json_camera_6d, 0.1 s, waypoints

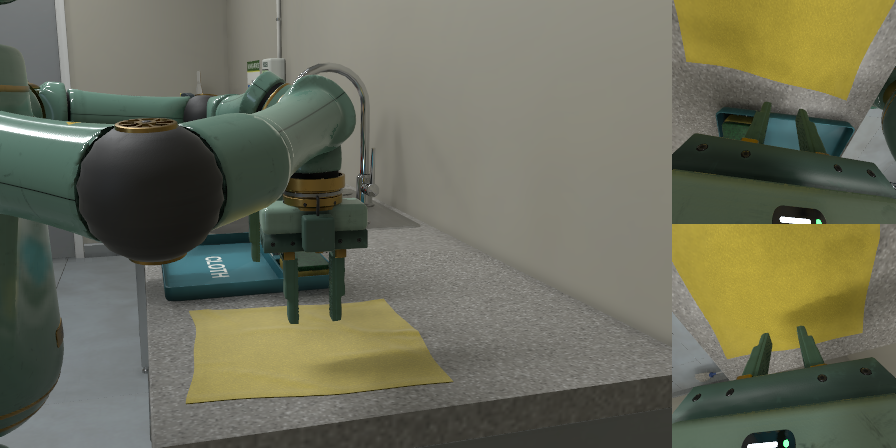R -24 95 741, 1 98 21, 98 -5 18, 36. L -92 40 965, -2 98 21, -98 3 -20, 36. Base. Camera 1231, 0 -98 -21
{"right": {"position": [-0.024, 0.095, 0.741], "rotation": [-0.187, -0.209, 0.960, 0.982, -0.046, 0.181], "gripper": 0.036}, "left": {"position": [-0.092, 0.040, 0.965], "rotation": [0.197, 0.212, -0.957, -0.980, 0.026, -0.196], "gripper": 0.036}, "base": [0.000, 0.000, 0.000]}

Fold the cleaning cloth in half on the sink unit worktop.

{"right": {"position": [-0.020, 0.132, 0.713], "rotation": [-0.183, -0.210, 0.960, 0.983, -0.043, 0.178], "gripper": 0.033}, "left": {"position": [-0.070, 0.079, 0.947], "rotation": [0.203, 0.209, -0.957, -0.979, 0.037, -0.200], "gripper": 0.036}, "base": [0.000, 0.000, 0.000]}
